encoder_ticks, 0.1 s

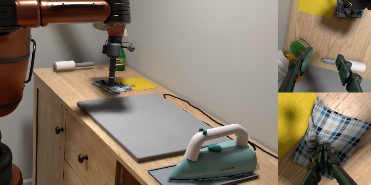R joints 96 32 -91 92 96 -76 -71, 600 -4 846, -4 -6 -100, -52 -85 7, 2. L joints 113 55 -92 89 114 -85 -36, 662 180 1067, 0 0 -100, -100 -1 0, 58. Torso joints 348. Camera -244 -1626 1431, 50 81 -32, 86 -49 10
3144,2410,1009,3094,3144,1185,1241,2,3330,2677,1001,3056,3348,1076,1639,58,348

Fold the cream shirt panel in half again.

3154,2408,1018,3085,3154,1173,1236,5,3330,2678,1001,3056,3348,1076,1639,58,348
